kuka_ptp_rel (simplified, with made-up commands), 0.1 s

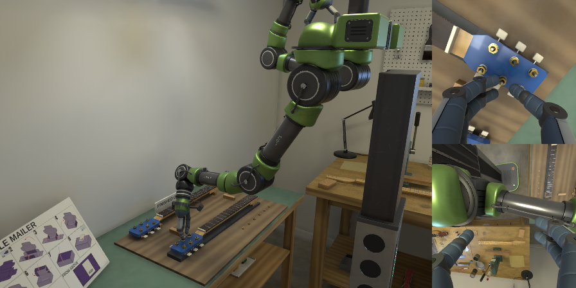R joints 14 93 114 9 104 -9, 221 -274 1747, -17 4 -98, 99 0 -17, 90, tips 0 -54 146, 12 53 147, -12 53 147. L joints -7 24 60 -35 -104 -62, 573 222 950, 0 0 -100, -39 92 0, 14, tips 0 16 146, 12 -15 146, -12 -15 147. Torso joints 836. Base. Camera -215 1189 1672, 53 -81 -27, -84 -55 1

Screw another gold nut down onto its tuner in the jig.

R: GRIP(90.1)
L: PTP_REL {A1 0.72, A2 2.11, A3 -4.31, A4 3.54, A5 -1.70, A6 7.61}
L: GRIP(12.6)
